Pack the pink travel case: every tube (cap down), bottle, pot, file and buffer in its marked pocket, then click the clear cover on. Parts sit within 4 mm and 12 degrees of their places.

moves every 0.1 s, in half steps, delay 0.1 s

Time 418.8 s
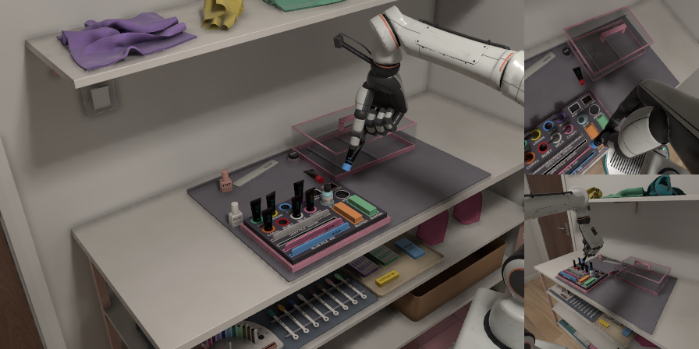C532 R549672566465586464539548578000t521556676i523579677m509564590r486560580l469559572e634619487

R418496497534444495500
R417498501534444502500
R416498503535444507500
R419500503535444512500
R422510502535446516500
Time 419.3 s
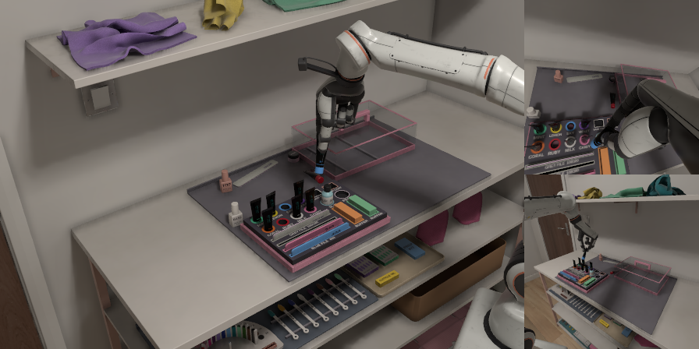C532 R527672567485597481491518598000t521556676i523579677m509564590r486560580l469559572e630620490

R424528503533448520500
R437562504525458520500
R456592504519470519500
R477594503511484513500
R496570500504496509500
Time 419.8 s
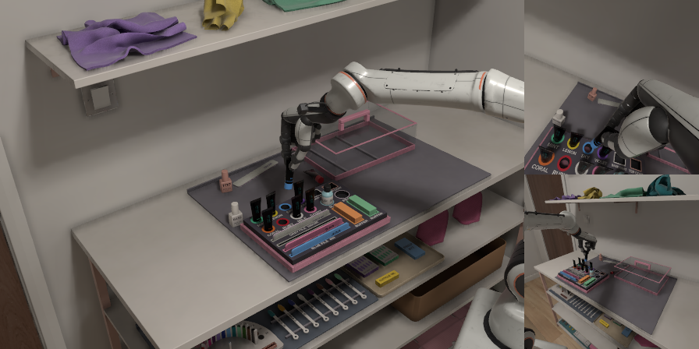C532 R510688568479598496451493587000t521556676i523579677m509564590r486560580l469559572e630620489

R504536500
hold
hold
hold
R502500501
hold
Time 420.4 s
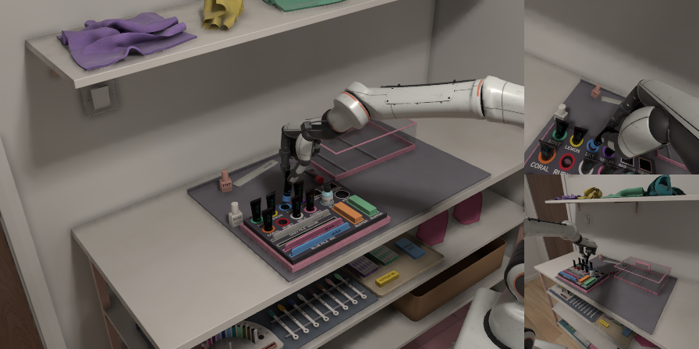C532 R509694568476597497451491587000t521556676i523579677m509564589r486560580l469559572e631620489

hold
R503498502
hold
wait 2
R500508500502500501500
R500518500504500505500
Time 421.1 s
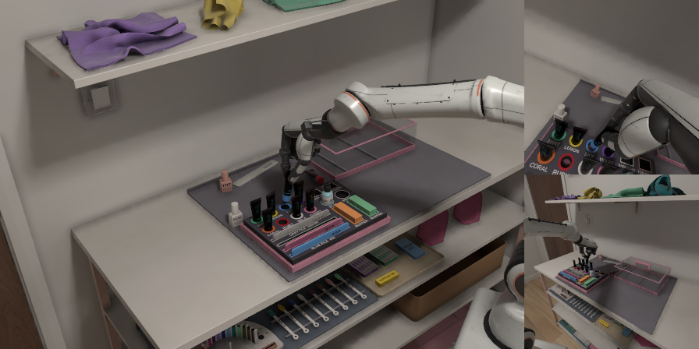C532 R510694569476597497451491587000t521556676i523579677m509564589r486560580l469559572e631620489

R500520500506502506500
R500518500504502505500
R500514500502500504500
R500510500
R502506501502500497500
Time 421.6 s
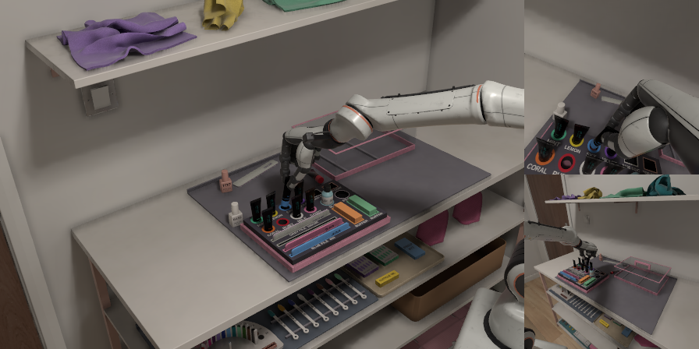C532 R509699569472596500452486587000t521556676i523579677m509564589r486560580l469559572e631620488

R502506501504500493500
R498504499508500491500
R495502497509500489500
R491502495508500486500
R488502493511500486500t503514495r499501499
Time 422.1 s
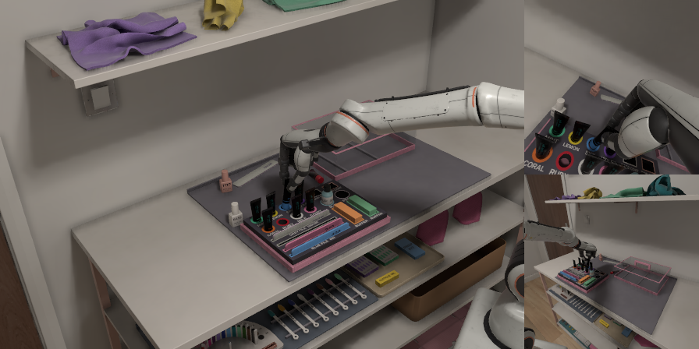C532 R509701569478598505451485586000t521556676i523579677m509564589r486560580l469559572e629620489

R487504490512500484500
R488506488511500486500
R494510491
R498512496502500497500
R499510497
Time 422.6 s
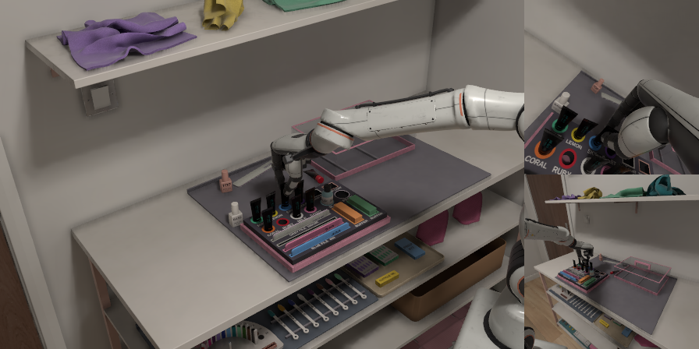C532 R506703567490599513449484585000t522556676i523579677m509564589r485561579l469559572e624620491

R500510500
R502508501
hold
hold
hold
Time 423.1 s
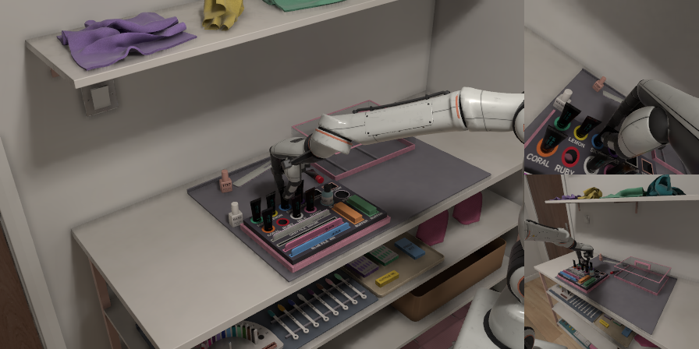C532 R506706567491599514449484585000t522556676i523579677m509564589r485561579l469559572e623620491

hold
hold
R501496498
hold
R503498499
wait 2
Rt502511497i501491497
Rt501504499i501497499
Rt500499500i500501500l500500501
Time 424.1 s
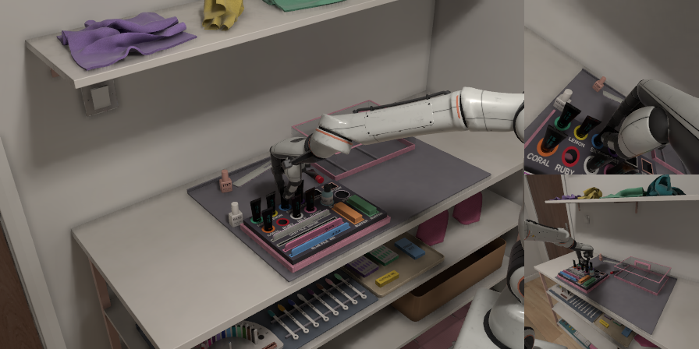C532 R506705567491599514449484585000t522555676i523579677m509564589r485561579l469559572e623620491

Rt500499500l500500501
Rt500498500i499502500l501500500
Rt500498500i499502500l501500500
Rt500494500i499506500m500499502r500499502l501499501
Rm500501505r500500505l500499502
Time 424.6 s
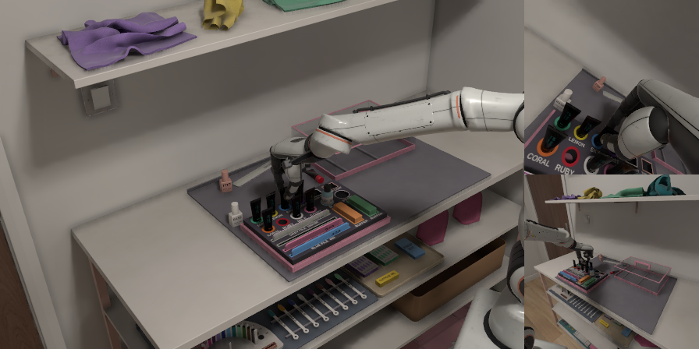C532 R506705567491599514449484585000t521552676i523581678m510564590r485561579l469559573e623620491

Rm499498509r500498505l501497508
Rt500498500m499499505r500498509l501499505
Rm500497507r500498507l501499503
Rm500498506r500499507l501500502
R503494499r500500503l500500502
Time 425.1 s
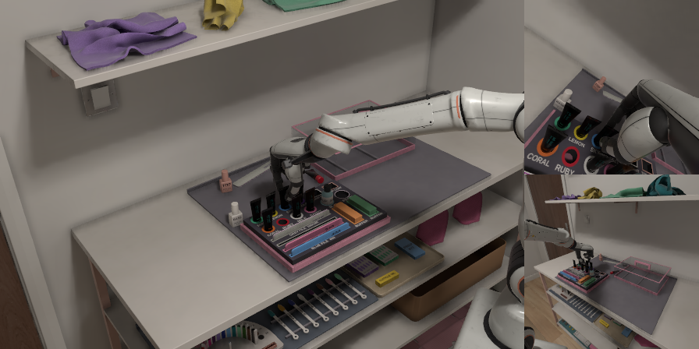C532 R506705567491599514449484585005t521547676i522587678m509561600r486558590l469557579e623620491

R503474499m500500503r500500503l500500502
R500454500m500501502l500500502
R500448500m499501502l501500502
R503458499m499502502l501500502
R503474499m499501501
